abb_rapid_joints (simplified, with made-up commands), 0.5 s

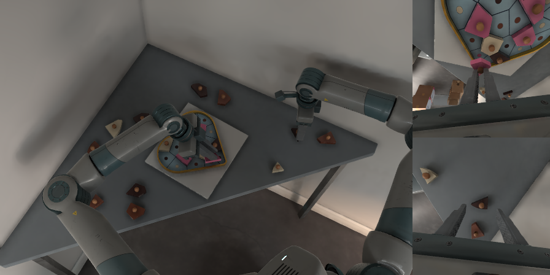R joints 101 41 -102 96 -84 89 -16, 628 -269 60, -4 -10 -99, 94 -34 0, 74. L joints 82 37 -77 104 103 -74 -36, 570 46 78, -10 -50 -86, 98 -20 0, 13. Torso joints 601. Base. Camera 7 197 1374, 43 -10 -90, -17 -98 2
T_ROB_R: MoveAbsJ [100.6,40.9,-102.4,96.2,-84.3,89.5,-16.2], v10, fine, tool0;
T_ROB_R: g_MoveTo 73.6;
T_ROB_L: MoveAbsJ [81.6,36.5,-76.9,104.5,103.0,-73.9,-35.8], v10, fine, tool0;
T_ROB_L: g_MoveTo 13.1;
Set_torso [600.7];
Set_base [0.0,0.0,0.0];

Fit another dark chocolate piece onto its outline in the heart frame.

T_ROB_R: MoveAbsJ [98.1,41.0,-103.1,96.4,-86.4,87.3,-15.8], v60, fine, tool0;
T_ROB_R: g_MoveTo 28.3;
T_ROB_L: MoveAbsJ [79.1,36.5,-77.6,104.3,100.9,-72.4,-36.7], v50, fine, tool0;
T_ROB_L: g_MoveTo 9.5;
Set_base [0.0,0.1,0.0];
